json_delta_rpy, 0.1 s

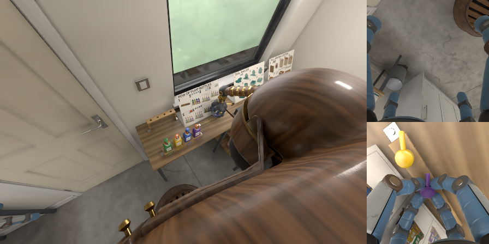R 495 -692 837, 0 0 -100, -17 98 0, 23, tips 0 -20 179, 20 0 179, 0 23 179, -23 0 178. L 366 514 1194, 0 0 -100, 0 -100 0, 195, tips 0 110 179, 110 0 179, 0 -110 179, -110 0 179. Base. Head -35 55. Camera 93 -42 1732, 47 -33 -82, -57 -82 0

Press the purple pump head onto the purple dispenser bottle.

{"right": {"position": {"x": 0.0, "y": -0.4, "z": 1.7}, "grip": 0.04}}
